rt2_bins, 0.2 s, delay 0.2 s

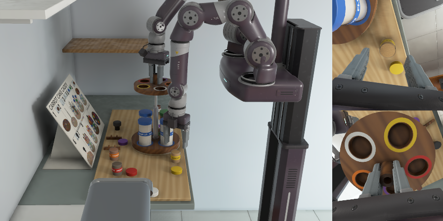R 423 -6 307, 0 0 -100, 90 -44 0, 24. L 345 145 97, 1 0 -100, -86 50 0, 70. Base. Camera 436 1548 798, -3 -93 -37, -100 3 1

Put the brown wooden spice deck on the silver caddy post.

0 128 128 124 128 128 128 255 128 128 128 128 128 128 64 128 128 128
